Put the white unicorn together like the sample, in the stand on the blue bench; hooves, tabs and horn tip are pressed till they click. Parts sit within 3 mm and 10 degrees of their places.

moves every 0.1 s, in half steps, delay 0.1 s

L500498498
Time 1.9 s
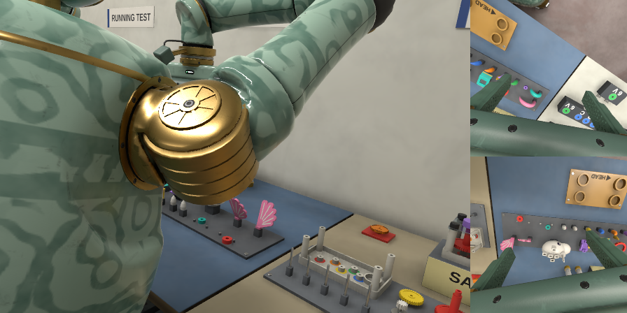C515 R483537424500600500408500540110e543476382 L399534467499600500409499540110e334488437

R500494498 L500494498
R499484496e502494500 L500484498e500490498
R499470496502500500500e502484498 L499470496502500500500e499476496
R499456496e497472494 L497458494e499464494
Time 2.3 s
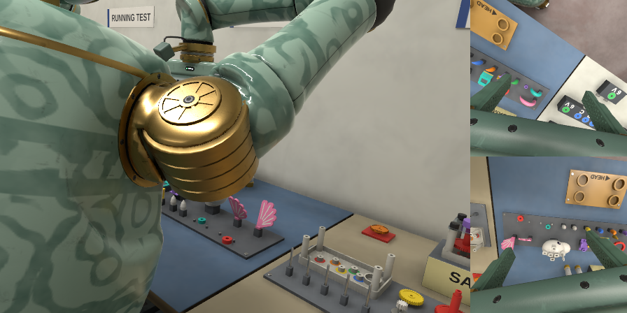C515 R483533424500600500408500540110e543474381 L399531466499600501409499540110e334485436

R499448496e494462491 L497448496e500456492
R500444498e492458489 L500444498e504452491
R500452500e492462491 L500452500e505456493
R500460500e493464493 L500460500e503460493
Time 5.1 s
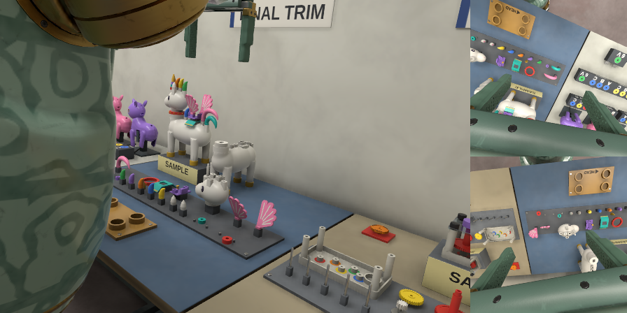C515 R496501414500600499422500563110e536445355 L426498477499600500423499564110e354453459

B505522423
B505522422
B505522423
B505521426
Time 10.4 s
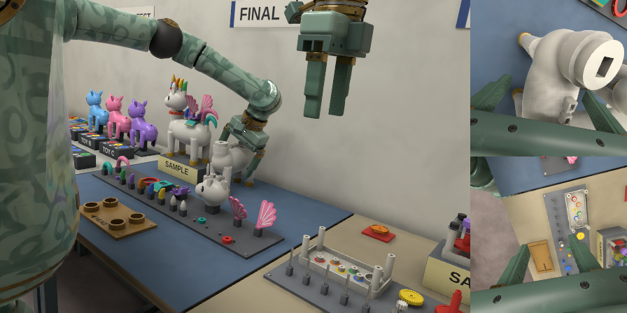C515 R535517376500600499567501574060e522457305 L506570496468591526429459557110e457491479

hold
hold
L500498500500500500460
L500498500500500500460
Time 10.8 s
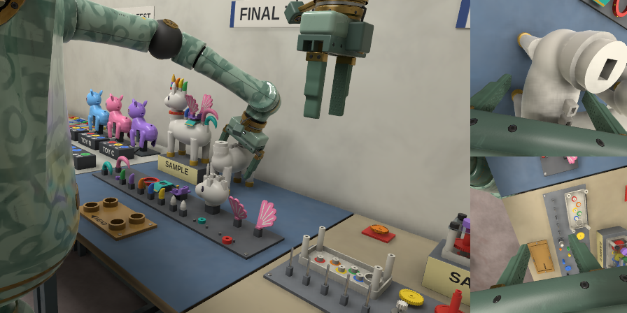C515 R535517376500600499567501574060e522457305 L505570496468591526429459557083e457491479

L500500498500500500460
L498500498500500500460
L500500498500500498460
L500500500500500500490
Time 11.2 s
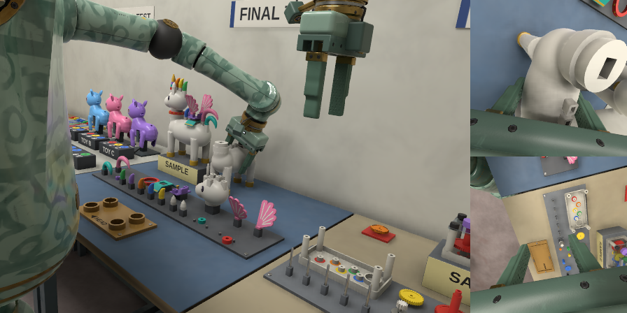C515 R535517376500600499567501574060e522457305 L505570496468591526429459557069e457491479

L500486500500500500490
L500464500500500498490
L500432500
L500404498
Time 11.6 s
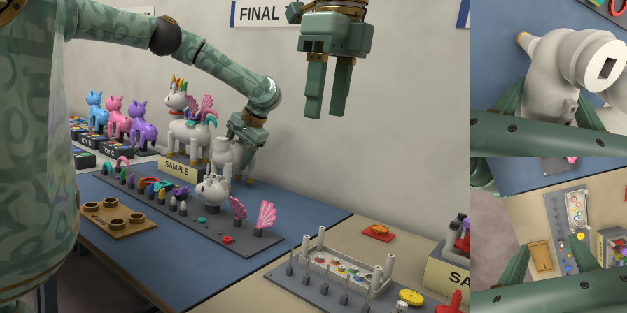C515 R535517376500600499567501574060e522457305 L505561496469592526429460557069e455486481

L500388498
L500390498e492432502
L497404496
L497424486
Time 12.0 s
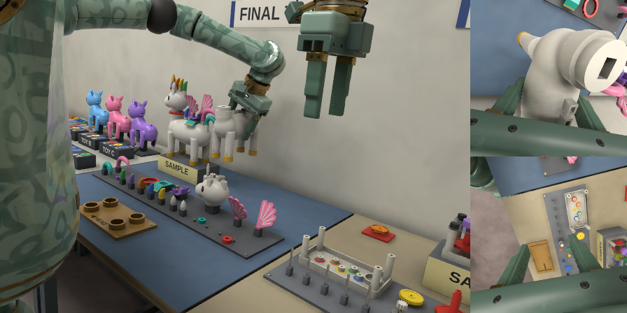C515 R535517376500600499567501574060e522457305 L505539495469592526429460557069e452472482

L497450476500508502500
L498472470500522502500
L497488462500530500500
R498498498 L497494452500534500500
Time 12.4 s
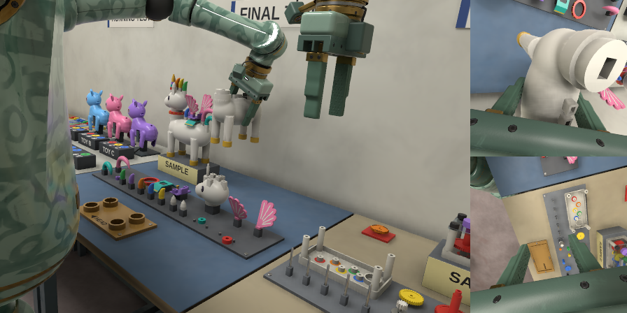C515 R535517376500600499567501574060e522457305 L504535488474591531440459569069e450467483

L495496444498536500500
L495498442498536500500
L495500442500536500500
L497500442500536500500
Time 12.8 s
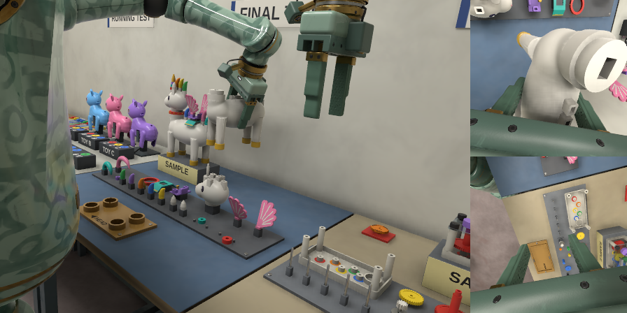C515 R535517376500600499567501574060e522457304 L504535478482591537458459581069e449466483

L497498442500536500500
L495500440500538502500
L495500440500536502500
L495500442498536500500
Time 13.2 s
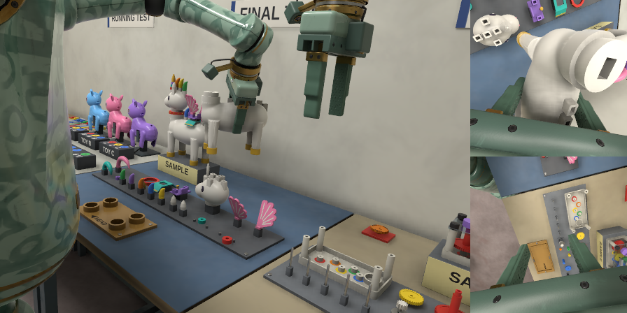C515 R535517376500600499567501574060e522457304 L503536464493591541486458590069e450465482

L496500440498536500500
L496498440500536500500
L495498440500536500500
L495500440500534500500
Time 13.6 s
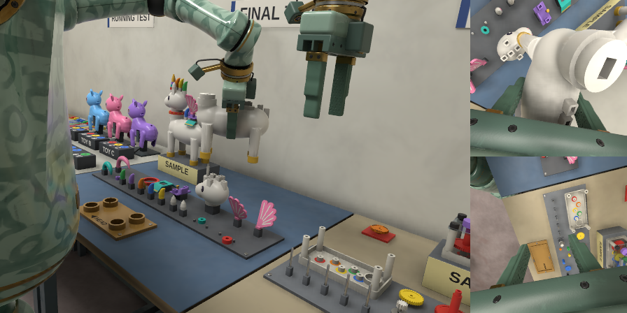C515 R535517376500600499567501574060e522457304 L502537451505591541511459590069e453465480

L495502440500536500500
L495502440500536500500
L495504440500536500500e518514486
L495508440500536500500
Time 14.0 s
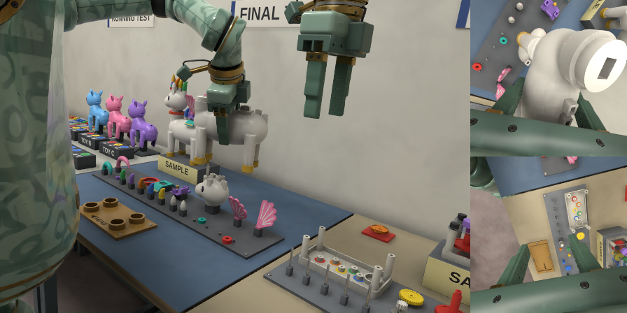C515 R535517376500600499567501574060e522457304 L501538438516591539535458584069e457467477

L495512440498536500500
L495518440498536500500
L496522436500536500500
L494526436500536500500
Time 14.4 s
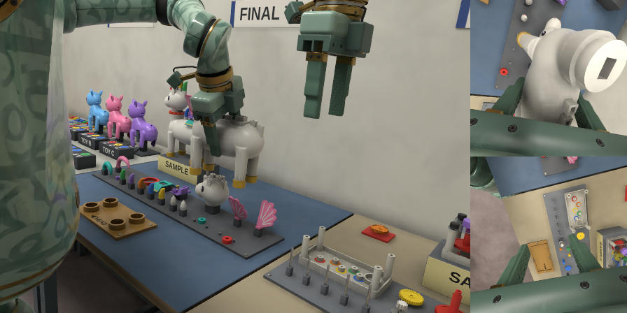C515 R535517376500600499567501574060e522457305 L501542426524591534555459573069e462472472

L494528438500536500500
L495530440500536500500
L492532438500536500500
L492534438500536500500e520550476
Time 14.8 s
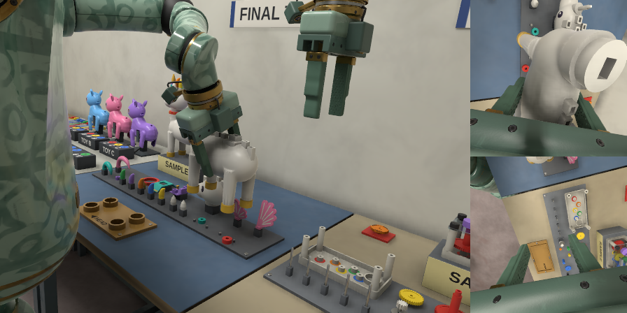C515 R535517376500600499567501574060e522457305 L500550413532591526573459555069e467480466

L495534440500536498500e517550474
L494534438498536498500e515546473
L493530444500532500500
L494522456500524500500
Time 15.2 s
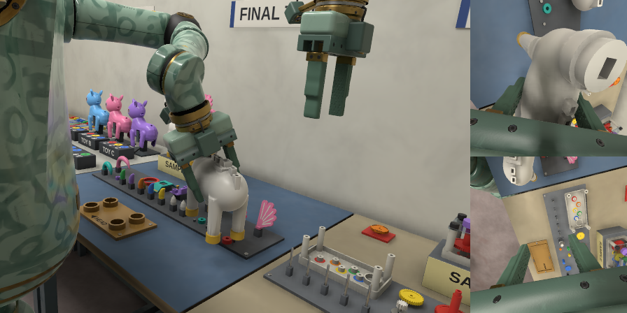C515 R535517376500600499567501574060e522457304 L499558400538591517585459534069e471490460

L495512474500514500500
hold
hold
hold
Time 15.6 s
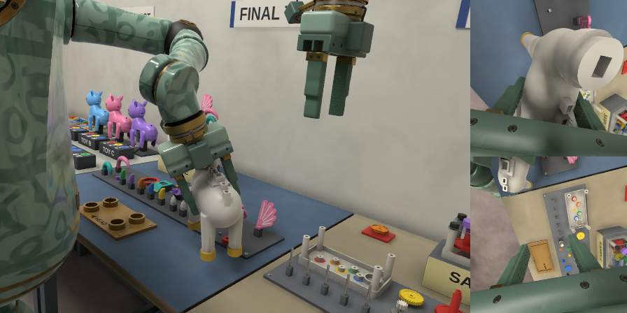C515 R535517376500600499567501574060e522457304 L498560397539591514587459528068e471492459

hold
B499501503
B495503513
B490506528
L496496501500502498500 B485509543
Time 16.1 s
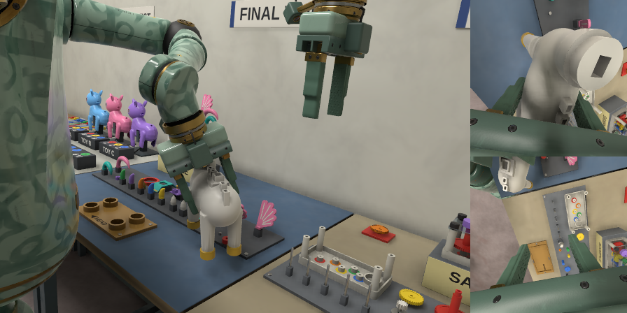C515 R532518381500600499564501577060e522457309 L495560400538591516585459532068e465492461

B481511555
B478513563
B476514568
B475514571
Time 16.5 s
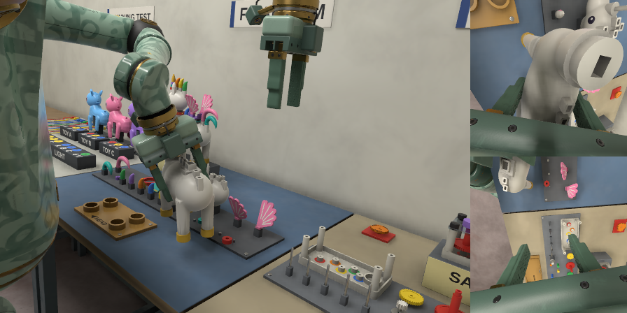C515 R518517402500600499551501586060e519457332 L478560415536591521579459545068e435492471

B476514570
B477513565
B480512558
B484510547
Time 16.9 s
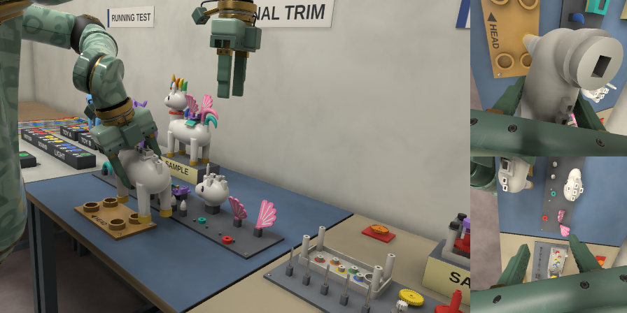C515 R495517424501600499532501595060e511457355 L454560428531591528568458560068e401492475

B488507535
B493504520
hold
hold
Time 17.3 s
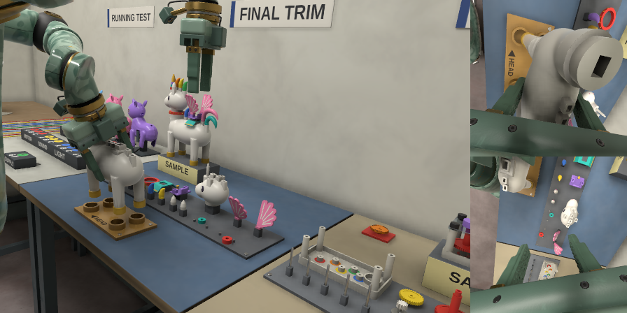C515 R484517432501600499523501597060e507457363 L442560433528591531563458566068e389492474

hold
L498496498
hold
hold
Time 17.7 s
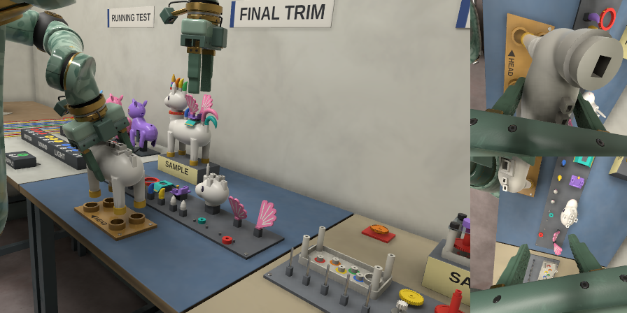C515 R485517432501600499524501597060e507457362 L443560432528591531563458566068e390492474

hold
L498510498495498505500
L496522499489496508500
L496520499491496506500
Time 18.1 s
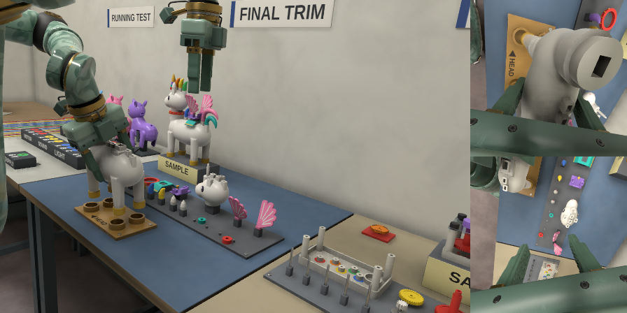C515 R485517432501600499524501597060e507457362 L443563432524593527563463568068e389494474

L498510500
L500508498
L500508498
L498506498
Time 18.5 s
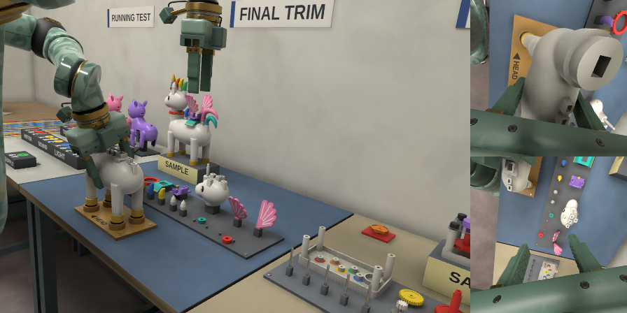C515 R485517432501600499524501597060e507457362 L443566432523594526563465569068e389497474

L498504500
L498502500
hold
hold
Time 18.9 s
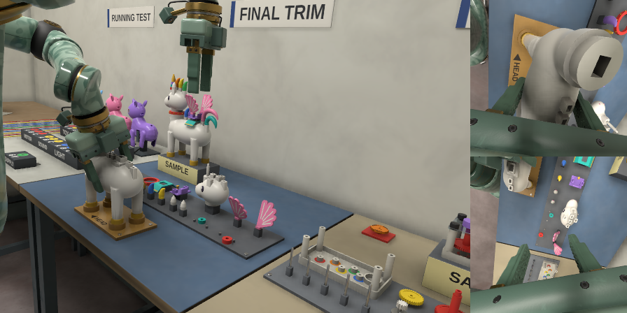C515 R485517432501600499524501597060e507457362 L442567432523594526563465569068e388497474

L500496498
L500498498
L500502498
L498508498
L498520498
L498530500
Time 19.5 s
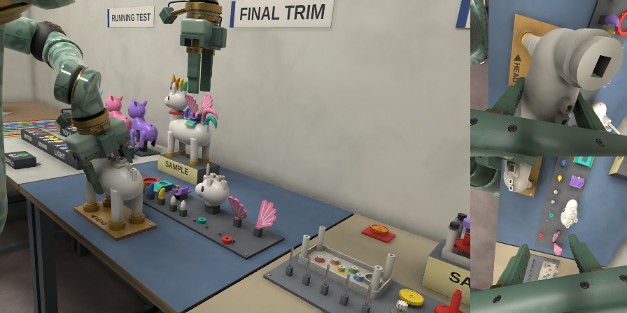C515 R485517432501600499524500597060e507457362 L443568432523594526563465569068e388498474

L498532500
hold
hold
hold
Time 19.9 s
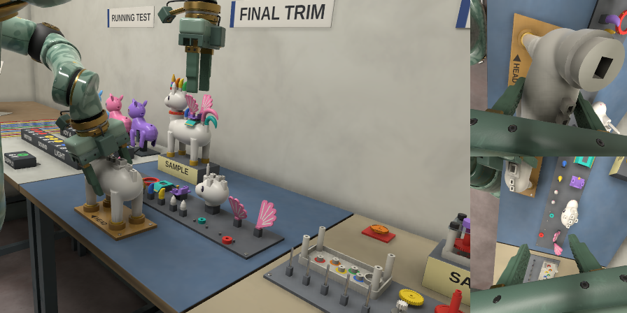C515 R484517431501600499524500597060e507457362 L443568432525593527563464569068e388499474

L498516498
L498502498
L498496498
L500492498
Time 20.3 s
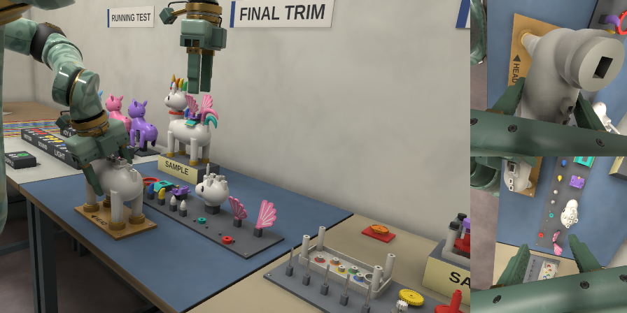C515 R485517432501600499524501597060e507457362 L443568432524593527563464569068e388499474

L500490498
hold
hold
R509500492500514500516 L500494498498500502540
R519500484500528500500 L498490498498500502540
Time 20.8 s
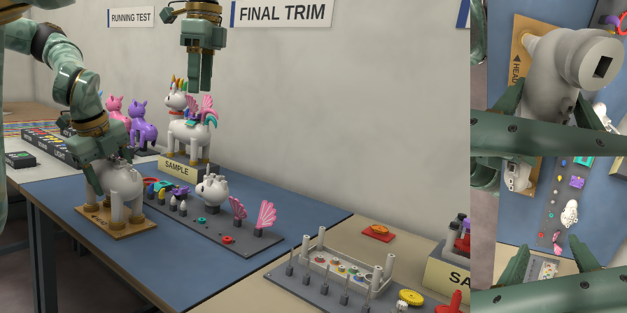C515 R485517432501600499525501597061e508457362 L443568432524593527563464569073e389498474

R525500481500534500500 L493476493498500502521
R525500483500534500500 L488458488
R523500483502534500500 L482438481
R523500481502534500500 L481428477
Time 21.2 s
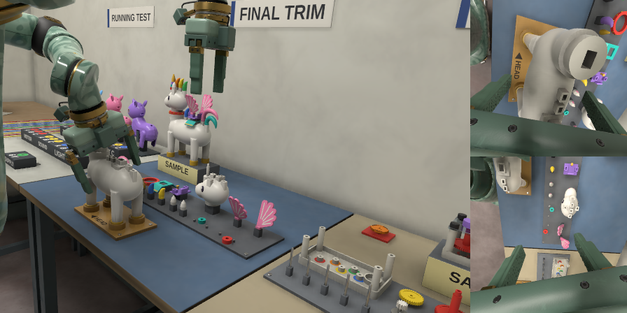C515 R491517428500600499548500587076e510458357 L441561431523594527563465569110e389491475

R523500483500532500500 L484428481
R520500486500528500500 L488438488500500502461
R511498492500518500500 L498456511497500505500
L513472536493500505500e469498520
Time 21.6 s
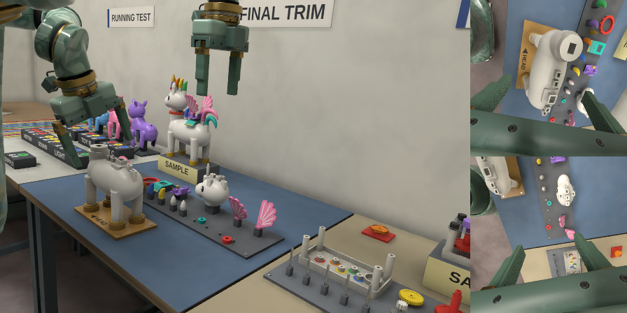C515 R495518425500600500567500575076e511459353 L438547428523594527563465569080e389479475

L524486563489500508500e458518526
L534494579488500512500e462524524
L539498586488500512500
R500500498 L539506586488500511500
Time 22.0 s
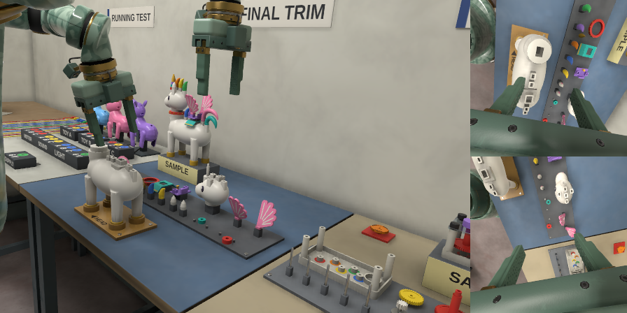C515 R495517425500600500568500574076e511459353 L444544442515597518566476572071e381484480

L537524585490500510500
L532544579492500510500
L530560572491500508500
L529570564491500508500
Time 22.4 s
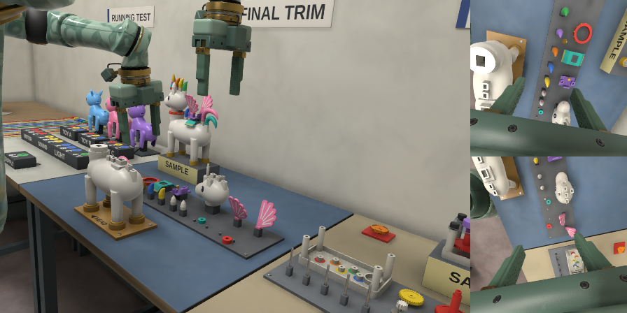C515 R495517425500600500567500574076e511459353 L452550459507599509567488573071e381492480

L526576560493500507500
L525578556493502505500
L522578549495502505500
L517576537497500505500
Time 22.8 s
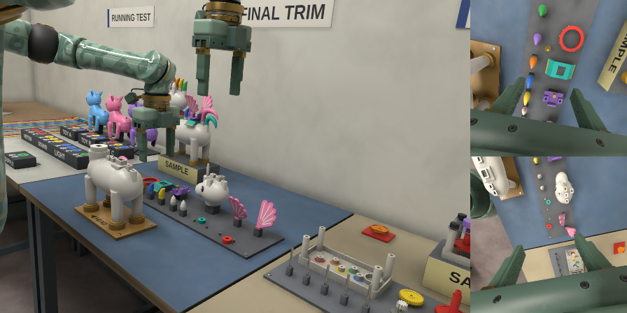C515 R495517425500600500567500574076e511459353 L458567473501600502568498573071e387503474

L510562520
L503544506
L500522500
hold
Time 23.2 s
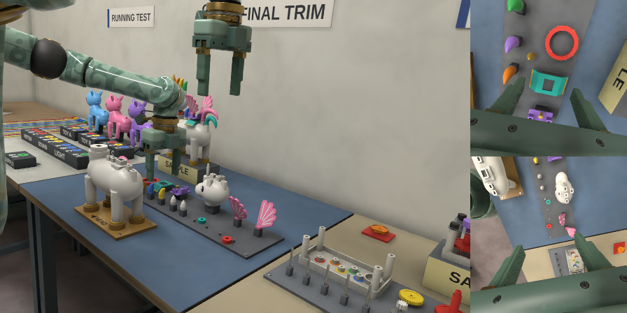C515 R495517425500600500567500574076e511459353 L460579477499600500568500573071e390509470

hold
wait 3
L500498498
hold
hold
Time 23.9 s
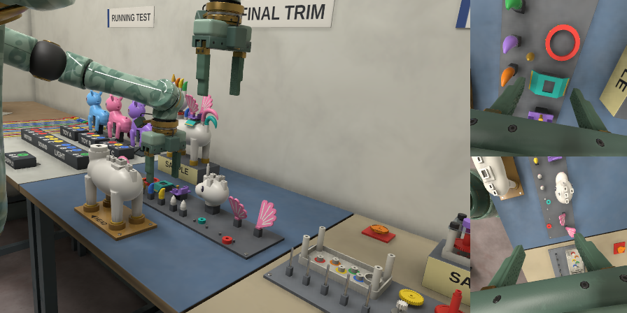C515 R495517425500600500567500574076e511459353 L460579477500600501568500573071e390509470

L502514500
L504530497
L504532497
L500524498
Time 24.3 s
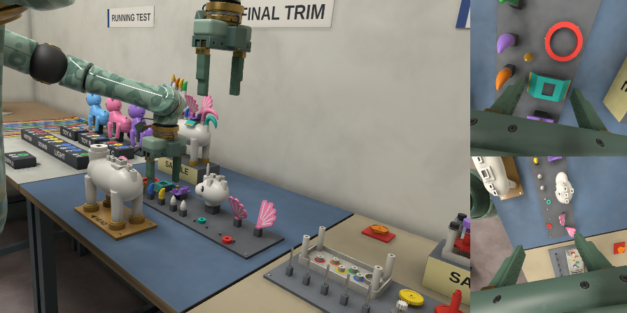C515 R495517425500600500567500574076e511459353 L461584476500600501568500573071e391512468

L500512498
L498504498
hold
hold
L500500500498500500460
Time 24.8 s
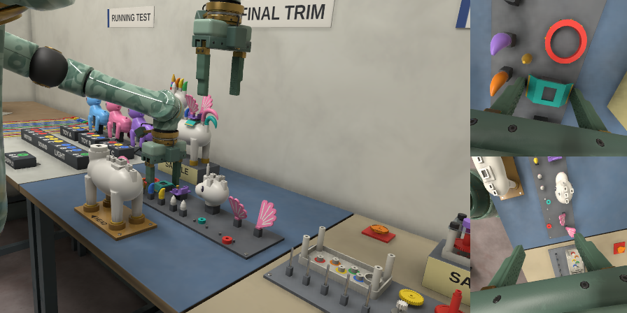C515 R495517425500600500567500574076e511459353 L461585476500600501568500574071e391512467

L500498500498500500460
L500498500500500500460
L498498500502500500490
L498496500500500500490
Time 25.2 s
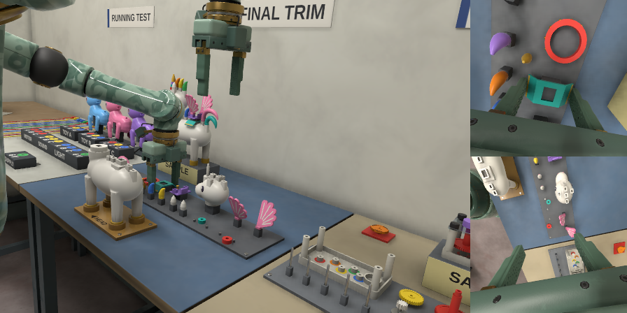C515 R495517425500600500567500574076e511459353 L461585476500600500568500573064e391512467

L500474500500500500490
L500450498
L498434490
L494428479
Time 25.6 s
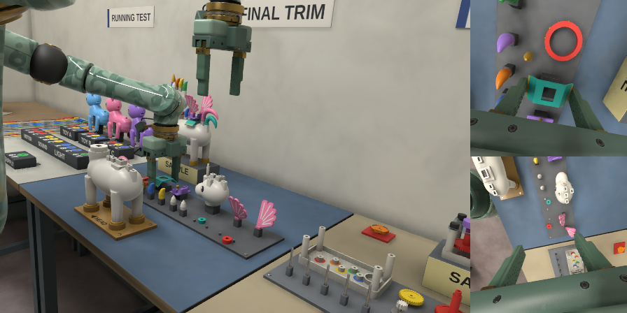C515 R495517425500600500567500574076e511459353 L461578476500600501568499573064e389508470

L490426457
L483430434
L480434418498500500500e489456518
L479436414e496452513
